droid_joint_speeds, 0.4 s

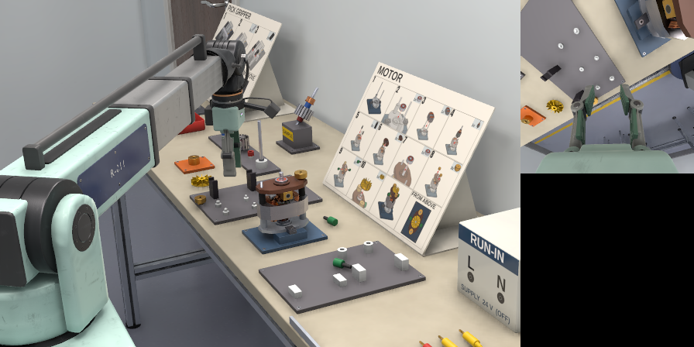R joints -50 91 158 158 0 -91 -96, 543 596 107, 0 -1 -100, -55 -84 1, 43. Torso joints 640. Base. Camera -27 -997 729, 34 87 -36, 92 -39 -6

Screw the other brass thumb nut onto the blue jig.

[-0.18, -0.08, 0.033, 0.033, 0.01, 0.07, -0.46, 0.55, 0.000, 0.000, 0.000, 0.000]
